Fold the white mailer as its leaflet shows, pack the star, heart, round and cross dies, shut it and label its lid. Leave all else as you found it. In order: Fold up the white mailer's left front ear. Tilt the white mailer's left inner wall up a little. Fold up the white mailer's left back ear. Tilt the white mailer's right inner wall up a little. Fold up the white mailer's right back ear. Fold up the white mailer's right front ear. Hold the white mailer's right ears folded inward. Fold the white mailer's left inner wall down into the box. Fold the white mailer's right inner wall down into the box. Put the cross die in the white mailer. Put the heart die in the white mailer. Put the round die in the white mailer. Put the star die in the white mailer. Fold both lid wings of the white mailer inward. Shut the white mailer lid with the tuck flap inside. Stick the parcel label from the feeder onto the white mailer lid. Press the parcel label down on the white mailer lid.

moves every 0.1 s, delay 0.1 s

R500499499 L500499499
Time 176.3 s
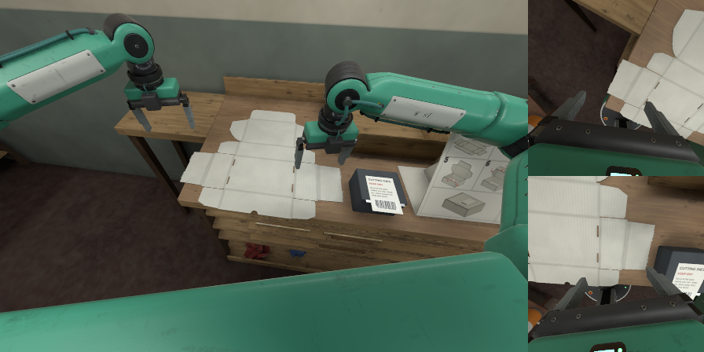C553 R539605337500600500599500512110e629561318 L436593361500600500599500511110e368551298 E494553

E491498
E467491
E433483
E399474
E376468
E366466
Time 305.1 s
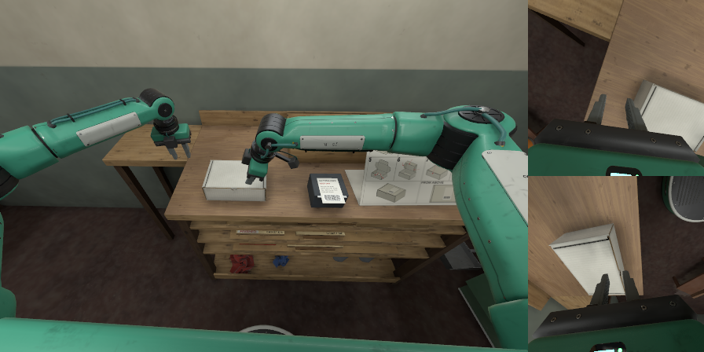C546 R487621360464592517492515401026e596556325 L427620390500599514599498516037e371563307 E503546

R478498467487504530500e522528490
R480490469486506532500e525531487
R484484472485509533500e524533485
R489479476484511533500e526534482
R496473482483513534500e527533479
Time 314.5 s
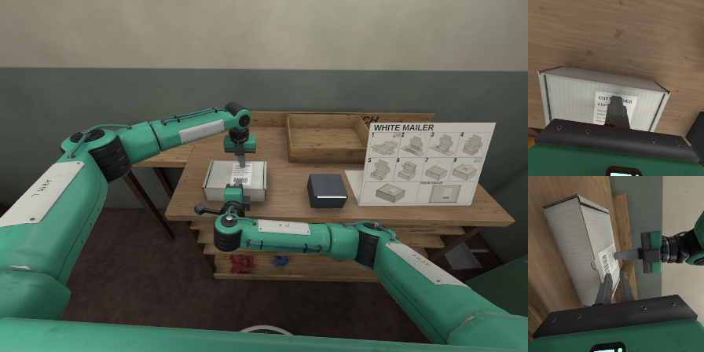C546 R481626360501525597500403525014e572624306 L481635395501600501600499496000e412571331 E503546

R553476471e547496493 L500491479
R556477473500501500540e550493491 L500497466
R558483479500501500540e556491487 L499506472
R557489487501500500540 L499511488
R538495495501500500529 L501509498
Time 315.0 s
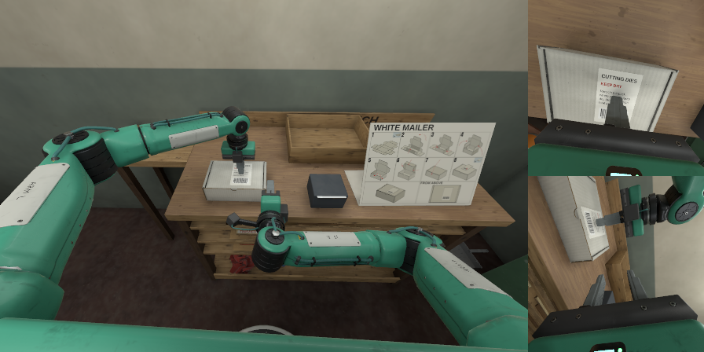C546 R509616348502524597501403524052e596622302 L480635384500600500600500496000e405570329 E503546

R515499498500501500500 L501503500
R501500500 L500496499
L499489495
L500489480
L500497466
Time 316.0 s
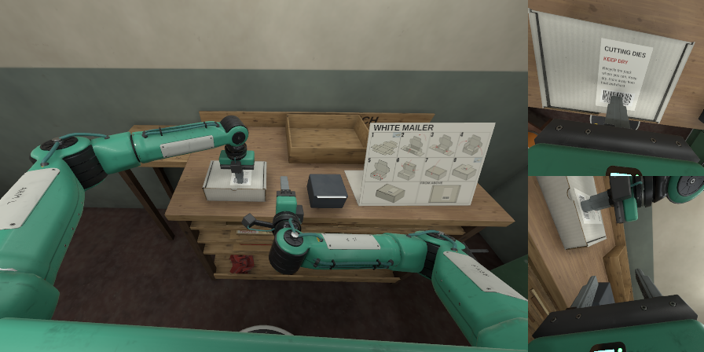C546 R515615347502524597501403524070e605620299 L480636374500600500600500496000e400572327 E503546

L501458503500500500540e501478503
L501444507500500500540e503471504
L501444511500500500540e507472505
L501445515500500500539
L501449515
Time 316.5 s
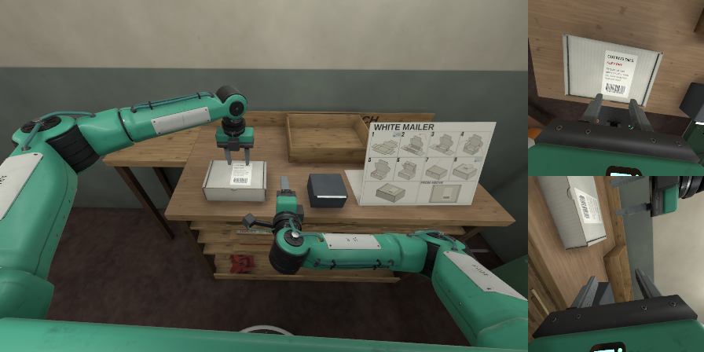C546 R515615347502524597501403524070e605619299 L480613378500600500600500496060e400561328 E503546

L500467509
L500488502
hold
L500500499
hold
hold
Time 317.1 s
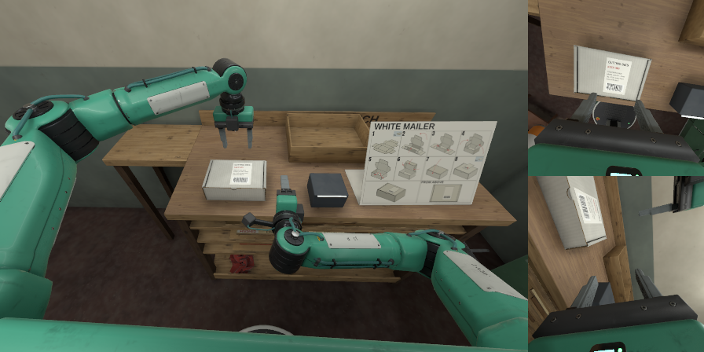C546 R515614347502524597501403524070e605620299 L480601381500600500600500496071e403554329 E503546

hold
L501500499
hold
hold
hold
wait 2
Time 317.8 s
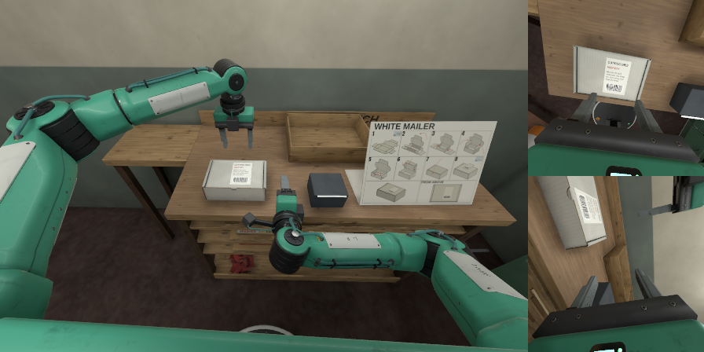C546 R515614347502524597501403524070e605620299 L480602381500600500600500496071e403555329 E503546

hold
hold
hold
hold
hold
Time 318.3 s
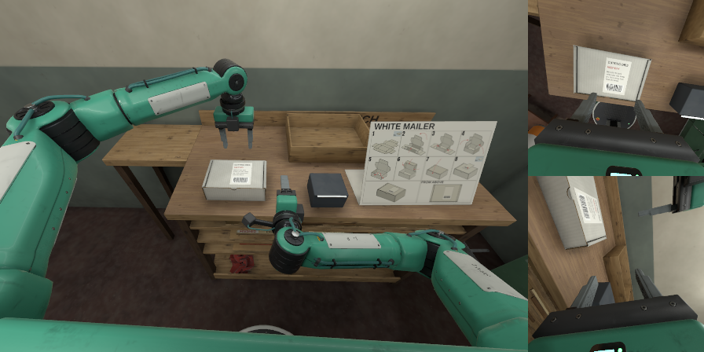C546 R515614347502524597501403524070e605620299 L480602381500600500600500496071e403555329 E503546

done
